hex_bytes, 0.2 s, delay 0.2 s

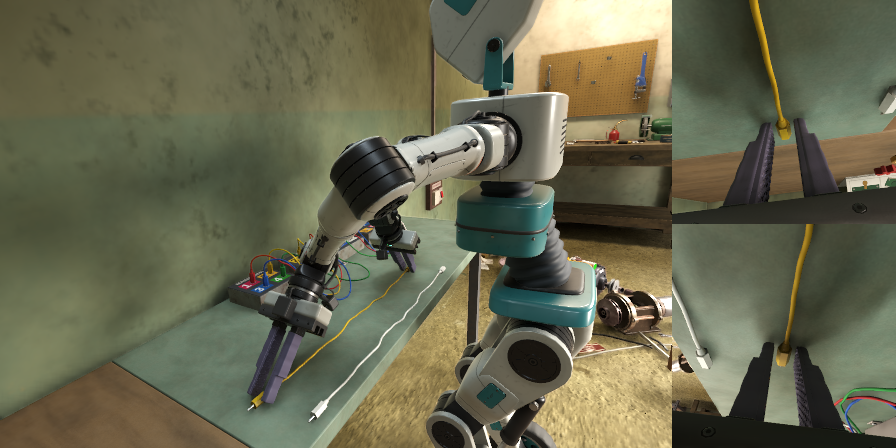R 190 433 1030, 35 79 51, -82 0 57, 22. L -155 433 522, -40 71 -59, 83 0 -56, 22. Base. Camera 450, -2 27 96, 100 7 0

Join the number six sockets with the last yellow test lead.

800800800800800800FF3800800800800800800FF4800800800
